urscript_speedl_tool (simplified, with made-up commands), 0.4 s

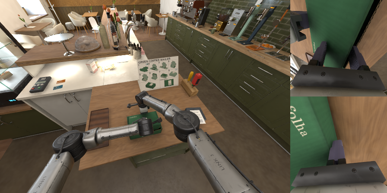R -15 661 407, 2 100 -8, -22 9 97, 0. L -15 613 274, -10 90 42, 21 43 -88, 57. Base. Head -4 49. Camera 1619, 0 75 66, 100 0 0

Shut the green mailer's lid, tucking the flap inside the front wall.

right: speedl(in_tool([0.000, 0.000, -0.005, 0.00, 0.00, 0.00]), a=5)
right: rq_move(255)
left: speedl(in_tool([0.000, 0.026, 0.000, 0.00, 0.00, 0.00]), a=5)
left: rq_move(27)
set_base([0.000, 0.000, 0.000])
set_head([0.00, 0.00])
